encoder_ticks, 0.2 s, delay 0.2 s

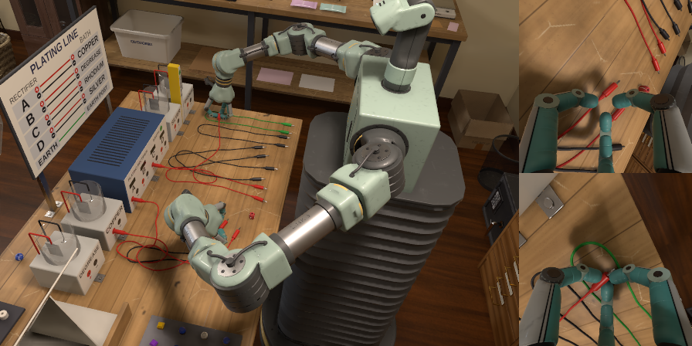R joints 74 51 -93 74 107 -78 -160, 563 -389 839, 9 5 -99, -89 -44 -10, 10, tips 0 -14 132, 12 8 131, -8 8 131. L joints 70 52 -94 103 126 -66 129, 415 159 871, -18 -56 -81, -24 -77 59, 23, tips 0 19 132, 17 -10 133, -17 -10 132. Torso joints 410. Base. Camera 194 903 1829, 11 -71 -69, -98 -20 6
2891,2627,991,2888,3267,1155,223,10,0,-14,132,12,8,131,-8,8,131,2850,2643,976,3221,3480,1300,3515,23,0,19,132,17,-10,133,-17,-10,132,410,0,0,2048

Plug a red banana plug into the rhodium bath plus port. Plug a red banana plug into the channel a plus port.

2919,2639,986,2907,3280,1128,300,0,0,-9,129,8,4,129,-5,4,129,2850,2643,976,3222,3480,1301,3515,23,0,20,133,18,-10,133,-17,-9,132,410,0,0,2048
